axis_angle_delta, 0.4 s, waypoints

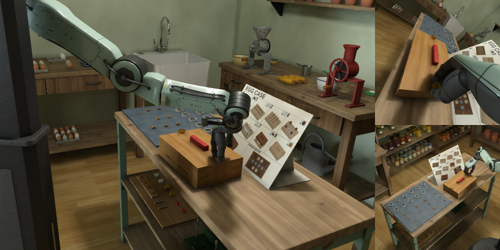R 153 -630 104, 0 0 -100, 99 17 0, 17, tips 20 39 148, 31 74 149, 7 75 149, -13 48 74. Base. Camera -1000 -586 674, 93 6 -37, 8 -100 4

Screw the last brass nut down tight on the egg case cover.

position: 0.0 0.0 0.1; rotation: -0.01 0.01 -1.00 18.7; gripper: 0.2; thumb: 0.3 3.1 -1.2; index: -0.3 -1.4 -0.5; middle: 0.0 -1.5 -0.6; ring: 0.0 0.1 -0.5
base: 0.0 0.0 0.0
